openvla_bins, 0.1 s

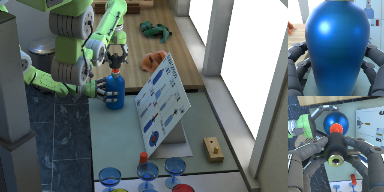R -129 -163 1907, -5 81 58, 100 2 6, 26, tips 19 -21 145, 18 22 146, -18 21 146, -18 -22 146. L -138 -28 2029, 98 5 17, 11 58 -80, 84, tips 18 51 147, 18 -49 146, -18 -50 146, -18 51 146. Base. Camera 1997, 5 -81 -58

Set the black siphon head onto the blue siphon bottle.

128 127 132 127 126 125 24 128 128 128 128 128 128 128 128 128 128 128 128 128 128 128 128 128 128 139 128 128 128 128 128 128 128 128 128 128 128 128 128 128 128
